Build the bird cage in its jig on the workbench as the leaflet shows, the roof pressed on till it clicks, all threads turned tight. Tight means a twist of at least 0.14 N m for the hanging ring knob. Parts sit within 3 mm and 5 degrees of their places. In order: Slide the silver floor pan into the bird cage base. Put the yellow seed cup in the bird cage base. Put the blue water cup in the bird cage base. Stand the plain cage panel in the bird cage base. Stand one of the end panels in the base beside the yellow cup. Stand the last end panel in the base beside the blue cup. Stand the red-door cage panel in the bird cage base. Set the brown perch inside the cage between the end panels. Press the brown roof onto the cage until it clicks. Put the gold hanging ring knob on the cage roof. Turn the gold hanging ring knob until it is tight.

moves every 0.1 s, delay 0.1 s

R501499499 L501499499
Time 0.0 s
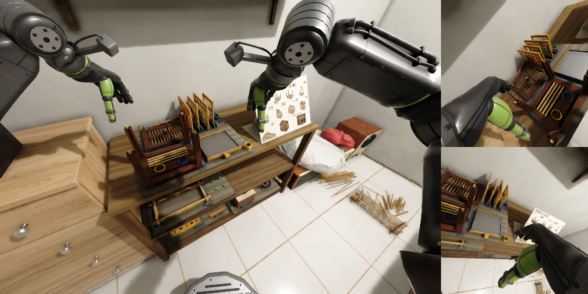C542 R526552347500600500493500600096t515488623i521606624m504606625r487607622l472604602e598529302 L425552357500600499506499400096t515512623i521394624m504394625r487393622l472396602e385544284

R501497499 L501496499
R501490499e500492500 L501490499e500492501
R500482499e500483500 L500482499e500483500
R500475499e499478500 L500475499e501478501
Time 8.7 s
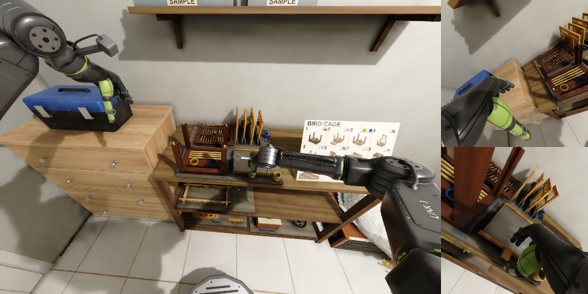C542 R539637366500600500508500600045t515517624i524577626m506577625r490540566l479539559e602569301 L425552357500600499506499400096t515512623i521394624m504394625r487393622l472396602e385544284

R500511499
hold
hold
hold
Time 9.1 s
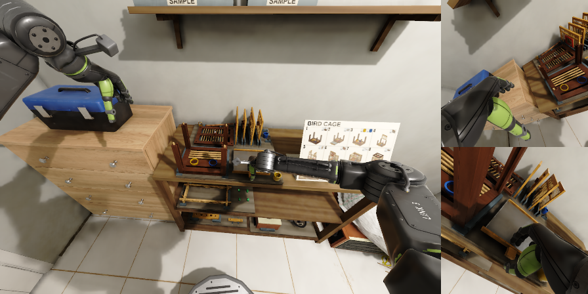C542 R539642366500600500508500600045t515517624i524577626m506577625r490540566l479539559e601572301 L425552357500600499506499400096t515512623i521394624m504394625r487393622l472396602e385544284

Rt500506500i500494500m500495500
hold
Rt500506500i500494500m500495500
Rt500505500i500494500m500495500
Rt500504500i500494500m500495500
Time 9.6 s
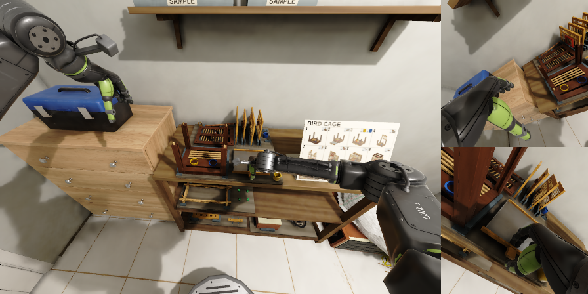C542 R539642366500600500508500600033t515523624i524570626m506572625r490540566l479539559e601572301 L425552357500600499506499400096t515512623i521394624m504394625r487393622l472396602e385544284

Rt500504500i500494500m500495500
Rt500504500i500500499m500495500
R500499499t499500500m500495500
Rt500501500i499498500m501500500
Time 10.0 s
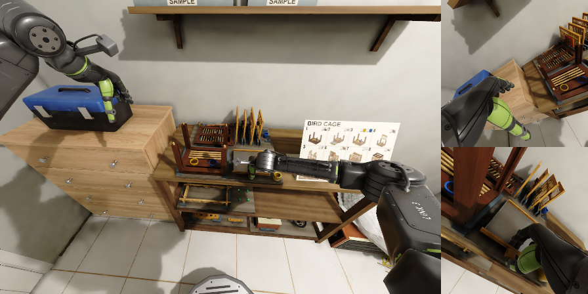C542 R539642366500600500508500600025t515526625i524566626m506566625r490540566l479539559e601572301 L425552357500600499506499400096t515512623i521394624m504394625r487393622l472396602e385544284

Rt500507498i499494499m500498498r500500499
Rt501514497i499491499m500495498r500500497l501501498
Rt501517495i499491497m499493497
Ri499491498r500500497l501500497
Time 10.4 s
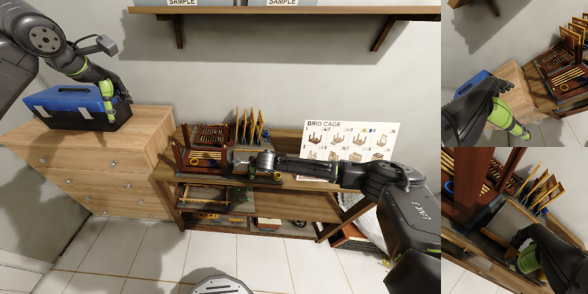C542 R539642366500600500508500600023t515526624i524565625m506565625r490540565l479539559e601572301 L425552357500600499506499400096t515512623i521394624m504394625r487393622l472396602e385544284

Rt502517496m500493498r500500497l500500497
Rr500500497
Rr500500497l500500498
Rr500500497l500501498
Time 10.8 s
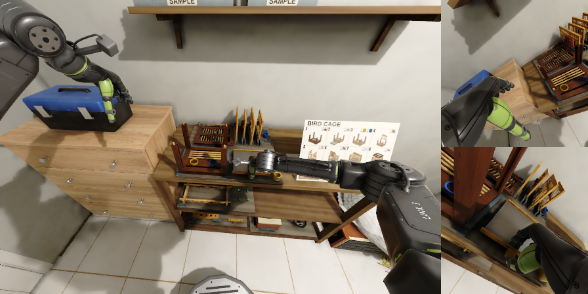C542 R539642366500600500508500600022t515527625i524565626m507565625r490540561l479539555e601572301 L425552357500600499506499400096t515512623i521394624m504394625r487393622l472396602e385544284

R500497497501501500500
R500493492503500500500r500501497l500501498
R500490488504500500500
R499489486504500500500
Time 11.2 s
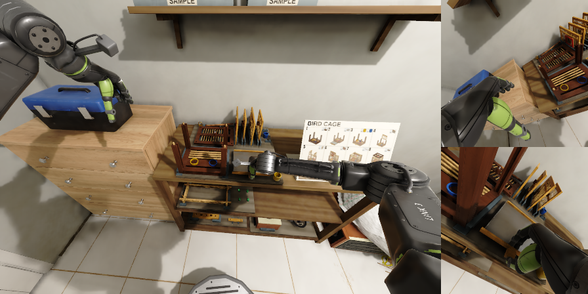C542 R539640363500600503509497600022t515528625i524565626m507566626r490541558l478541552e602572300 L425552357500600499506499400096t515512623i521394624m504394625r487393622l472396602e385544284

R500491490503500500500t501515496i498490497r500501499l500501499e504497498
R500495495e502496500
hold
Rr499501499
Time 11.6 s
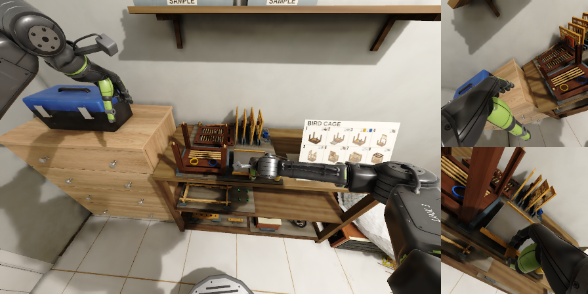C542 R538638361500600506509494599022t515528625i523565626m507566626r490542557l478541551e604571299 L425551357500600499506499400096t515512623i521394624m504394625r487393622l472396602e385544284

hold
hold
R498499485
R496499469501500499500
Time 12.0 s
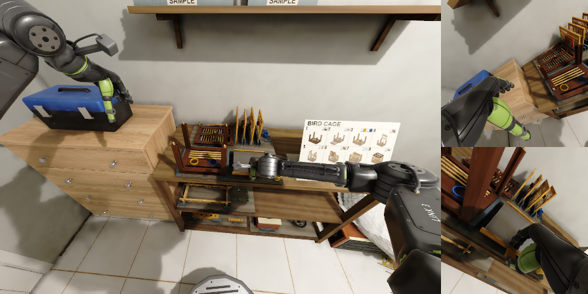C542 R538638359500600506508495599022t515528625i523565626m507566626r490542556l478542551e604571299 L425551357500600499506499400096t515512623i521394624m504394625r487393622l472396602e385544284

R496499457
R495499451e506504493
R494499449e505505494
R493499448e501508496
